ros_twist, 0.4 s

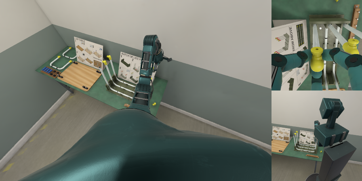R 544 -235 378, -2 4 -100, -40 92 4, 15, tips 0 -15 152, 14 8 152, -14 8 152. Base. Camera 95 -13 899, 48 -10 -87, -20 -98 0

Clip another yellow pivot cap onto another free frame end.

twist: {linear: {x: -0.001, y: -0.001, z: -0.016}, angular: {x: 0.00, y: 0.00, z: 0.00}}
gripper: {position: 0.000}
thumb: {thumb_x: 0.000, thumb_y: 0.000, thumb_z: 0.000}
index: {index_x: 0.000, index_y: -0.002, index_z: 0.000}
middle: {middle_x: 0.000, middle_y: 0.000, middle_z: 0.000}
cmd_vel: {linear: {x: 0.000, y: 0.000}, angular: {z: 0.000}}
